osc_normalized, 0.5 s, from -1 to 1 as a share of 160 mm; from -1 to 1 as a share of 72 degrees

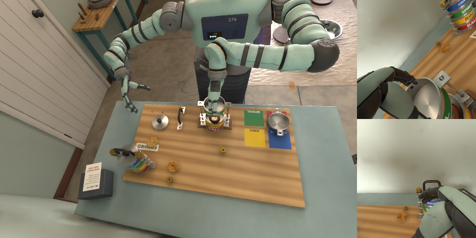R 482 -300 244, 20 74 -64, 97 -23 4, 81, tips 13 -17 100, 18 95 101, 3 95 102. L 453 -22 183, -1 0 -100, -100 -1 1, 81, tips 13 10 103, 18 -82 105, 4 -83 105. Base. Camera 835 16 775, -44 -25 -86, -17 97 -19

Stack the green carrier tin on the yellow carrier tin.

[0.000, 0.000, 0.000, 0.000, 0.000, 0.000, -1.00, 0.000, 0.000, 0.000, 0.000, 0.000, 0.000, 0.000, 0.000, 0.000, 0.000, -0.001, -0.067, 0.000, 0.000, 0.000, -0.63, 0.000, 0.000, 0.000, 0.000, 0.000, 0.000, 0.000, 0.000, 0.000, 0.000, 0.000, 0.000]
